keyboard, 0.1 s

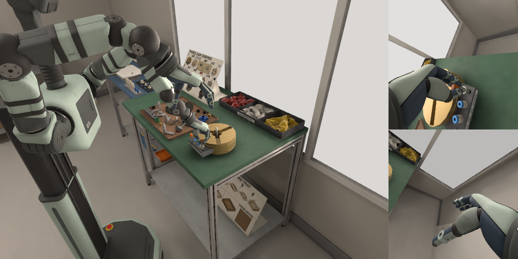R -28 304 600, 0 100 0, 100 0 6, 81, tips 13 -10 103, 18 89 104, 3 89 105, -11 90 102. L -11 658 915, 0 100 0, -100 0 -2, 4, tips 13 -30 104, 20 -45 105, 4 -47 105, -8 -36 47. Base. Camera 762, -4 54 84, 100 7 0

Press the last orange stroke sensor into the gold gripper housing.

L> f1 i1 l1 x4
